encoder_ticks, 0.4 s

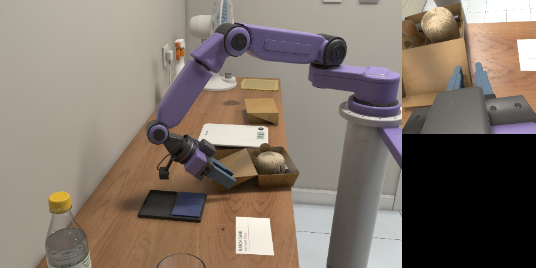R joints 21 -55 74 66 13 89 -166, 358 172 44, -74 -24 -63, -27 96 -5, 25. Camera 289 1056 538, 14 -91 -39, -99 -15 0
2284,1417,2895,2804,2195,3059,162,25

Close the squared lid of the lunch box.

2281,1419,2903,2801,2193,3056,163,18
